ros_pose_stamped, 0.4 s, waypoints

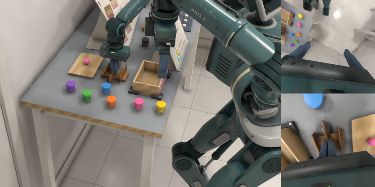R 467 -271 32, 1 0 -100, 95 -32 1, 2. L 352 223 440, 0 0 -100, 0 100 0, 110. Base. Camera 470 1058 1024, -7 -77 -64, -100 4 5
right_pose: {position: {x: 0.4671, y: -0.2710, z: 0.0325}, orientation: {x: 0.812, y: 0.584, z: 0.005, w: 0.004}}
right_gripper: {position: 0.0020}
left_pose: {position: {x: 0.3521, y: 0.2233, z: 0.4403}, orientation: {x: -0.001, y: 1.000, z: 0.000, w: 0.000}}
left_gripper: {position: 0.1100}
base: {forward: 0.0000, left: 0.0000, turn_left: 0.000}

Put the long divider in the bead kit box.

right_pose: {position: {x: 0.4622, y: -0.2651, z: 0.0894}, orientation: {x: 0.812, y: 0.584, z: 0.005, w: 0.004}}
right_gripper: {position: 0.0004}
base: {forward: -0.0001, left: -0.0001, turn_left: 0.001}
